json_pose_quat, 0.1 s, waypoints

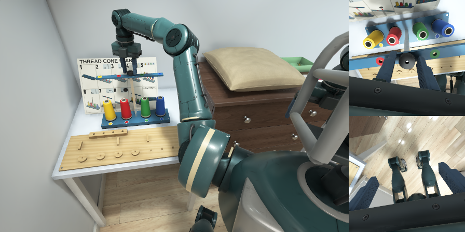R 352 -21 1063, 0 0 -100, 0 -100 0, 110. L 311 682 1052, 0 -1 -100, 30 -95 0, 38. Base. Camera -216 168 1417, 66 35 -66, 50 -87 4
{"right": {"position": [0.352, -0.021, 1.063], "rotation": [0.000, -1.000, 0.001, 0.000], "gripper": 0.110}, "left": {"position": [0.311, 0.682, 1.052], "rotation": [0.003, 0.988, 0.153, -0.001], "gripper": 0.038}, "base": [0.000, 0.000, 0.000]}

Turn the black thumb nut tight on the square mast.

{"left": {"position": [0.311, 0.683, 1.052], "rotation": [0.000, 0.860, 0.511, -0.001], "gripper": 0.037}}
